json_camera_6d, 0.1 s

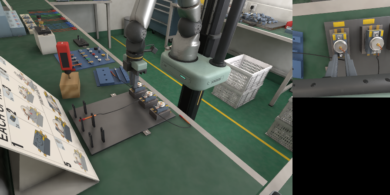R -55 -60 793, -8 80 60, 58 53 -63, 15. Base. Camera 503, 8 -80 -60
{"arm": {"position": [-0.055, -0.060, 0.793], "rotation": [0.814, -0.295, 0.500, 0.575, 0.528, -0.625], "gripper": 0.015}, "base": [0.000, 0.000, 0.000]}

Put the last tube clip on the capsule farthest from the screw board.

{"arm": {"position": [-0.055, -0.063, 0.790], "rotation": [0.815, -0.295, 0.499, 0.575, 0.527, -0.626], "gripper": 0.021}, "base": [0.000, 0.000, 0.000]}
